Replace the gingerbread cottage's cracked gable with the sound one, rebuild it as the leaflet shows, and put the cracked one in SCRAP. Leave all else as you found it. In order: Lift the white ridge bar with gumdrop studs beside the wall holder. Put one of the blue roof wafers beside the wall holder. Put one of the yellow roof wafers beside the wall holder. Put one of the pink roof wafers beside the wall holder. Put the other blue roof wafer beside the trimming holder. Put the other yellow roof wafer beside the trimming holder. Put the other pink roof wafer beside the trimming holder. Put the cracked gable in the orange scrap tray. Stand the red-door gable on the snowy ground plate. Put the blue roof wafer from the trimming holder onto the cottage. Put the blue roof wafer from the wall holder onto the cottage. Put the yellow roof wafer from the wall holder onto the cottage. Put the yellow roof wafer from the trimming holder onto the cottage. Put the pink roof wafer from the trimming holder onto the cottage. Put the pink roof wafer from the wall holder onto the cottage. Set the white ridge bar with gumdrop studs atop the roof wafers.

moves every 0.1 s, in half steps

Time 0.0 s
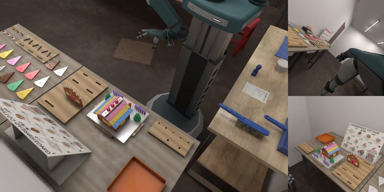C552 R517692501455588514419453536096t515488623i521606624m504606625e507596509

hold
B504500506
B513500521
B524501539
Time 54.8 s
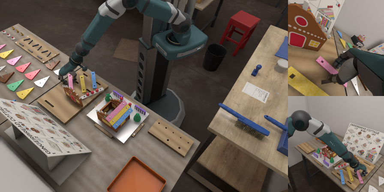C552 R406727446501600500404501471032t515523624i521570625m504570625e491612476

R513456492502496502500
R540446476505484507500i500508500
R569450459508474511500
R584454450510468514500
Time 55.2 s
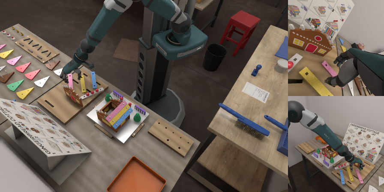C552 R416717440494600504409497458051t515514624i521580625m504580625e498602475

R589458446510466514500
R589460446510464514500
R589460446510464514500
R587462446510466514500
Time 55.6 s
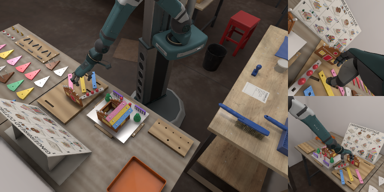C552 R431709431483598509422492438051t515514624i521580625m504580625e510591472

R586464448510466514500
R586466448510464516500
R584468448508464515500
R584470448508466515500
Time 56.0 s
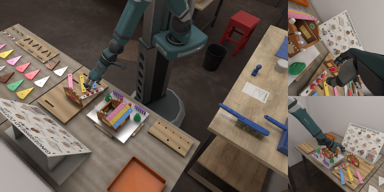C552 R451701419468594509444489418051t515514624i521580625m504580625e522583471

R584472448508466515500
R584474450508466517500
R584476452506466517500
R582478451506466517500
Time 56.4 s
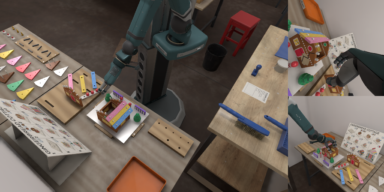C552 R467695409454589504468487406051t515514624i521580625m504580625e532578470

R582482451506466517500
R582488451506466517500
R584496454504466517500
R582510453503466519500
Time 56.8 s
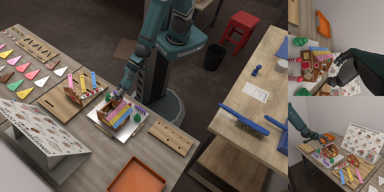C552 R483692400443582494494488401051t515513624i521580625m504580625e540576470

R582526453503466519500
R579544455501466518500
R573550458501470518500
R559544468500476512500
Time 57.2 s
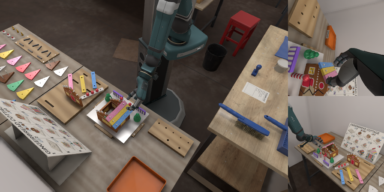C552 R498701391435574481519491402051t515513624i521580625m504580625e540580460

R542532478501484508500
R524516487499492504500
hold
hold
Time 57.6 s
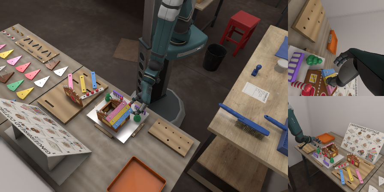C552 R502704388434572478524492403051t515513624i521580625m504580625e541583455

R502500500500500500500
R500504500
R500516498
R500528498
R500538498
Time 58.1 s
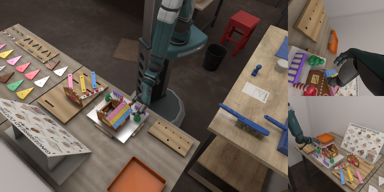C552 R502706388434572477524492403051t515513624i521580625m504580625e539585452

R498542500500500502500
R497538495
R494528489
R490516484
